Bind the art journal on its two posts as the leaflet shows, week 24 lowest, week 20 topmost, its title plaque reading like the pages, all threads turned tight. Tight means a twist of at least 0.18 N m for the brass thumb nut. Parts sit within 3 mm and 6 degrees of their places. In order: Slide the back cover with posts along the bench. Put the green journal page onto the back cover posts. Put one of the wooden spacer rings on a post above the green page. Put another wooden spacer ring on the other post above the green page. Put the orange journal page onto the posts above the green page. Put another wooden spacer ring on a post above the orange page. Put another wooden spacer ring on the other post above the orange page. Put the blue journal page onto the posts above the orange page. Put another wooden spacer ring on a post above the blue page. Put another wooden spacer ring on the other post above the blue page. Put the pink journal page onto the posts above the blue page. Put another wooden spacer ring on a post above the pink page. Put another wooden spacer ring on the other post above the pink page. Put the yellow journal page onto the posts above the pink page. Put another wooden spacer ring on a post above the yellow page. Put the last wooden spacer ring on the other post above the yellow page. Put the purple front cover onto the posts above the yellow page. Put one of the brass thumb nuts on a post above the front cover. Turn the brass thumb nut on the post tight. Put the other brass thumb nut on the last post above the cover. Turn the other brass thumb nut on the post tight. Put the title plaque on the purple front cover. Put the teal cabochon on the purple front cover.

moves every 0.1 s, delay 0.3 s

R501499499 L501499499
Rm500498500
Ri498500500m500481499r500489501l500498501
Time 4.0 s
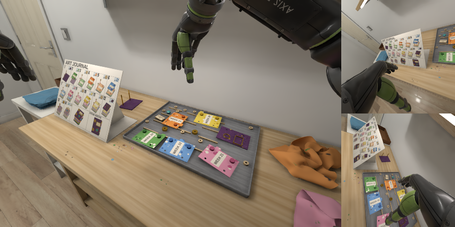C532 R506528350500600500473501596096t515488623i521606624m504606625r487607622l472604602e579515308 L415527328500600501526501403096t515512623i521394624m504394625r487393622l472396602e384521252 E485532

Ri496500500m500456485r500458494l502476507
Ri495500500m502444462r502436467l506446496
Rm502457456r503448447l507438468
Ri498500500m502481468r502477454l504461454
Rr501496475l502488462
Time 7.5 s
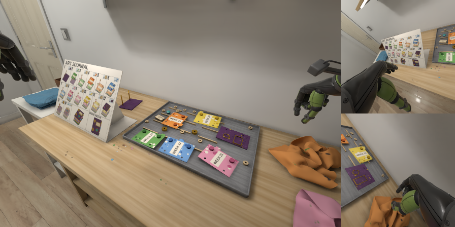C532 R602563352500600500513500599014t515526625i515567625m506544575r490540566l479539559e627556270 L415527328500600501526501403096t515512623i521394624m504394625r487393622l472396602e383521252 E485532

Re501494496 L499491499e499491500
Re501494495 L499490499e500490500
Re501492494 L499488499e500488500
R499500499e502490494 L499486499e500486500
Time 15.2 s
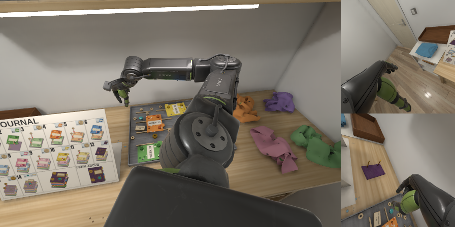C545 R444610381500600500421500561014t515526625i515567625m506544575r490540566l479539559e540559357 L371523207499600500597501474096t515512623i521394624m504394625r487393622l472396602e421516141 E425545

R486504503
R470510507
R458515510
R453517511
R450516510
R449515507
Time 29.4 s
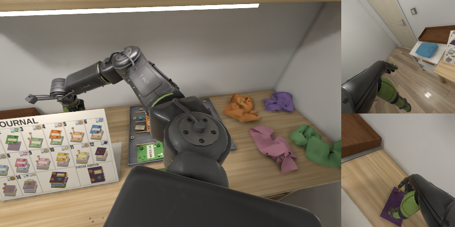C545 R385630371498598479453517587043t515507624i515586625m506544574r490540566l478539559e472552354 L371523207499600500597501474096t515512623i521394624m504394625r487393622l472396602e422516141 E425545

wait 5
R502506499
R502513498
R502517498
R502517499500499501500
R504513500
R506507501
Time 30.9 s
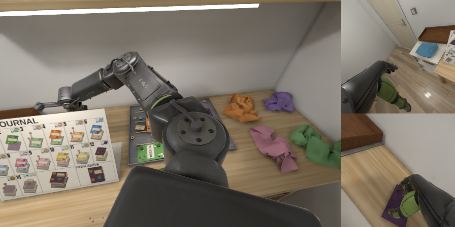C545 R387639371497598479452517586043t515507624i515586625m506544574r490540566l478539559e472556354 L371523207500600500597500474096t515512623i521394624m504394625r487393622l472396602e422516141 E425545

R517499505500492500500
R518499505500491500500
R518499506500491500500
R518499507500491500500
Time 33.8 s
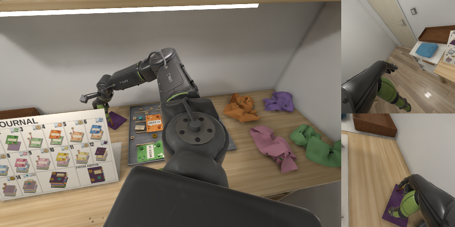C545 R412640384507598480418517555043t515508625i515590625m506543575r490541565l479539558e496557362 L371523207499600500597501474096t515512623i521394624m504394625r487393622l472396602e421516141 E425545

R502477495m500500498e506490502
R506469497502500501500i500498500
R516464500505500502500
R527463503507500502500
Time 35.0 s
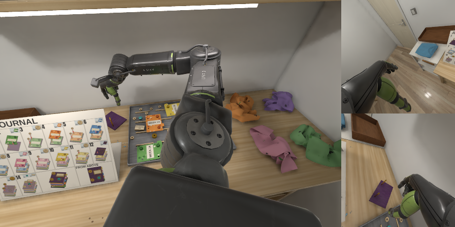C545 R430611387499600500418499557043t515507625i515586625m506544575r490540566l479539559e527554362 L371523207499600500597501474096t515512623i521394624m504394625r487393622l472396602e421516141 E425545

hold
hold
R501498499i500501500
Rt500495500i500506500
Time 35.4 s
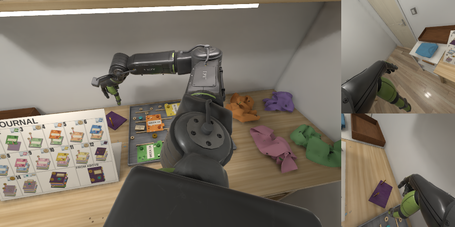C545 R431611387500600500418500557043t515507625i515586625m506544575r490540566l479539559e527554361 L371523207500600500597500474096t515512623i521394624m504394625r487393622l472396602e421516141 E425545

Rt499489500i500509500
Rt500485499i500516499
Rt501490499i501511499
Rt501491498
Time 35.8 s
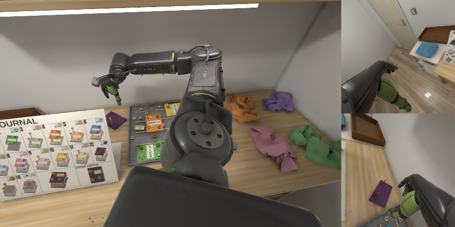C545 R431611387500600500418500557050t515503625i515592626m506544575r490540566l479539559e527554362 L371523207499600500597501474096t515512623i521394624m504394625r487393622l472396602e421516141 E425545

Rt500494499i501503499
Ri500505498
hold
hold
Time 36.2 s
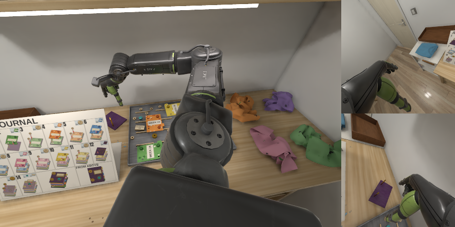C545 R431611387500600500418500557067t516490623i516600626m506544575r490540566l479539559e527554362 L371523207499600500597501474096t515512623i521394624m504394625r487393622l472396602e421516141 E425545

B501501498
B504503488
B508506473
B514510457
B518513444
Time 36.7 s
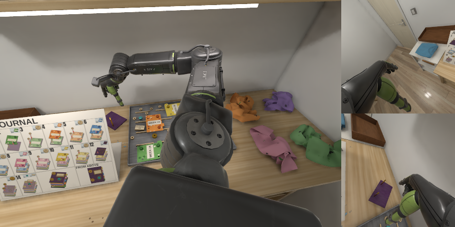C545 R431611387500600500418500557070t515488623i516602625m506544575r490540566l479539559e527554361 L371523207499600500597501474096t515512623i521394624m504394625r487393622l472396602e420516142 E425545

B521514435
B523515430
B523516430
B522515433
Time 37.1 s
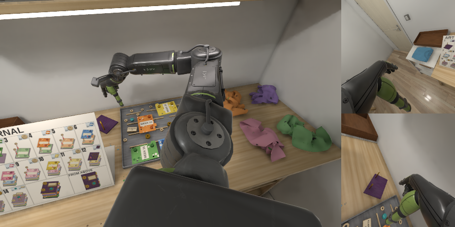C545 R430611387500600500418500557070t515488623i516602625m506544575r490540566l479539559e528554360 L371523207499600500597501474096t515512623i521394624m504394625r487393622l472396602e417516143 E425545

B519513440
B516511451
B511508465
B506504481
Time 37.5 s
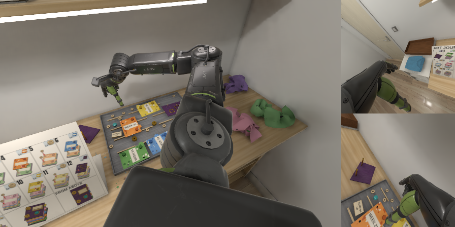C545 R431611387500600500418500557070t515488623i516602625m506544575r490540566l479539559e529554361 L371523207500600500597500474096t515512623i521394624m504394625r487393622l472396602e419516143 E425545

hold
hold
hold
hold
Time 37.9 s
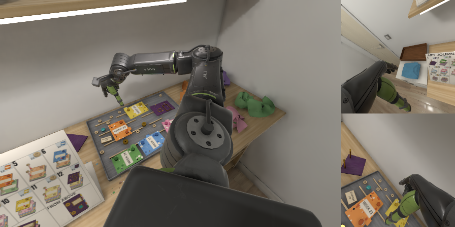C545 R431611387500600500418500557070t515488623i516602625m506544575r490540566l479539559e528554362 L371523207500600500597500474096t515512623i521394624m504394625r487393622l472396602e422516141 E425545

hold
hold
L501499498
R500498496498500501500
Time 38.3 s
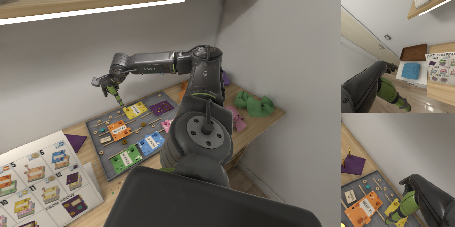C545 R431611387500600500418500557070t515488623i516602625m506544575r490540566l479539559e527554361 L371523207499600500597501474096t515512623i521394624m504394625r487393622l472396602e421516141 E425545

R499498493496500503500
R496499490494500504500
R494499487493501505500
R493498484490501506500
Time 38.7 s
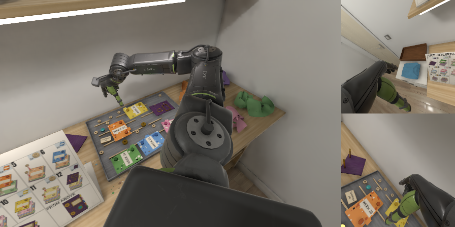C545 R430611386499600498418500557070t515488623i516602625m506544575r490540566l479539559e527554361 L371523207499600500597501474096t515512623i521394624m504394625r487393622l472396602e421516141 E425545

R492497482488501507500
R490495481486502508500
R489493479485502510500
R488491478483503511500
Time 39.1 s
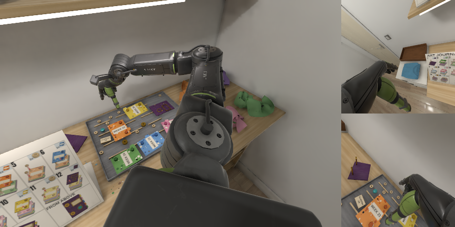C545 R427611380491598485418501557070t515488623i516602625m506544575r490540566l479539559e527554361 L371523207499600500597501474096t515512623i521394624m504394625r487393622l472396602e421516141 E425545

R487488478481505512500
R486484479479506513500
R486481481478507513500
R485479484477509514500
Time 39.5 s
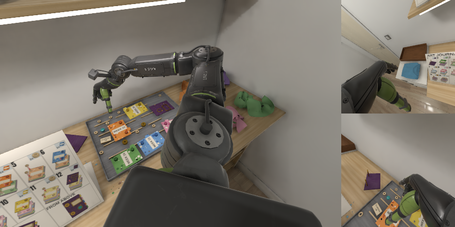C545 R421608371476590463420504560070t515488623i516602625m506544575r490540566l479539559e528554361 L371523207499600500597501474096t515512623i521394624m504394625r487393622l472396602e421516141 E425545

R485476488475511514500
R486473492474512514500
R487471498472514514500
R489471503470516514500
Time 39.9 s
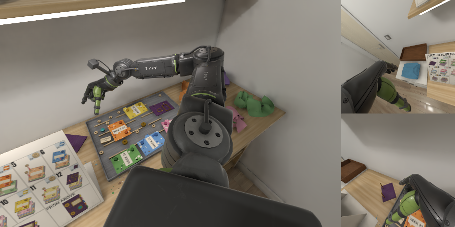C545 R414599363454566441427510568070t515488623i516602625m506544575r490540566l479539559e529555361 L371523207499600500597501474096t515512623i521394624m504394625r487393622l472396602e421516141 E425545

R490471509468519514500
R492471514466520513500
R495473518463521511500
R498476521460522510500
